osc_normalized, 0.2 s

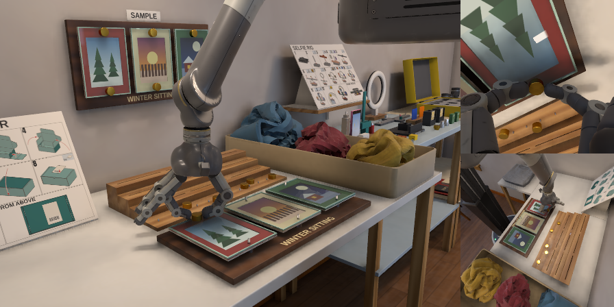R 509 5 43, 4 4 -100, 74 67 6, 22, tips 0 -25 159, 30 124 157, 0 21 160, -30 124 157. Camera 16 666 401, 50 -83 -25, -86 -51 -3

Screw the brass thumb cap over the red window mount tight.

[0.000, 0.000, 0.000, 0.000, 0.000, 0.000, 0.93, 0.000, 0.015, -0.019, 0.000, -0.014, 0.014, 0.000, -0.043, -0.029, 0.000, -0.013, 0.016]
